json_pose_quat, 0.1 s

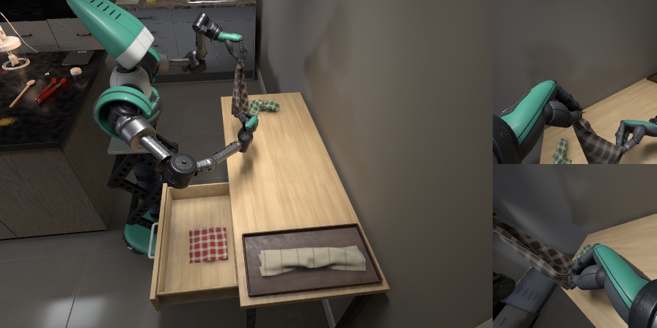R 478 11 1053, -39 91 -11, 92 39 -1, 0, tips 14 40 125, 20 51 126, 3 47 125, -13 47 121, -27 49 109. L 484 79 1287, 34 -31 -89, -93 6 -37, 0, tips 15 -39 125, 21 -49 125, 5 -49 126, -13 -47 122, -28 -49 110. Base. Camera 354 -1139 1863, 9 71 -70, 99 -12 0
{"right": {"position": [0.478, 0.011, 1.053], "rotation": [0.557, -0.415, -0.620, -0.365], "gripper": 0.000, "thumb": [0.014, 0.040, 0.125], "index": [0.020, 0.051, 0.126], "middle": [0.003, 0.047, 0.125], "ring": [-0.013, 0.047, 0.121], "little": [-0.027, 0.049, 0.109]}, "left": {"position": [0.484, 0.079, 1.287], "rotation": [0.025, -0.643, 0.729, -0.234], "gripper": 0.000, "thumb": [0.015, -0.039, 0.125], "index": [0.021, -0.049, 0.125], "middle": [0.005, -0.049, 0.126], "ring": [-0.013, -0.047, 0.122], "little": [-0.028, -0.049, 0.110]}, "base": [0.000, 0.000, 0.000]}

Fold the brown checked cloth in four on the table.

{"right": {"position": [0.475, -0.010, 1.061], "rotation": [0.514, -0.456, -0.621, -0.377], "thumb": [0.018, 0.068, 0.113], "index": [0.019, 0.035, 0.119], "middle": [0.005, 0.039, 0.121], "little": [-0.028, 0.050, 0.110]}, "left": {"position": [0.484, 0.081, 1.285], "rotation": [-0.002, -0.650, 0.719, -0.247], "thumb": [0.019, -0.067, 0.113], "index": [0.019, -0.034, 0.118], "middle": [0.005, -0.040, 0.121], "ring": [-0.013, -0.047, 0.121], "little": [-0.028, -0.050, 0.110]}}
